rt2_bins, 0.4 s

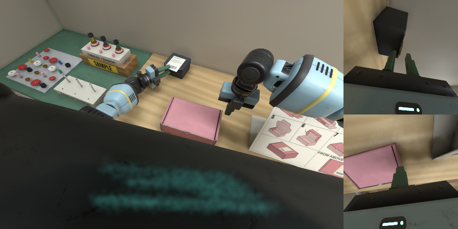R 448 -108 152, 0 0 -100, -8 -100 0, 0. L 692 205 77, 79 -61 -3, 3 -1 100, 26. Base. Head 16 58. Camera 102 18 611, 51 14 -85, 27 -96 0

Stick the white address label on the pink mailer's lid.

0 128 128 128 128 128 128 252 135 122 127 128 128 128 195 128 128 128 128 128
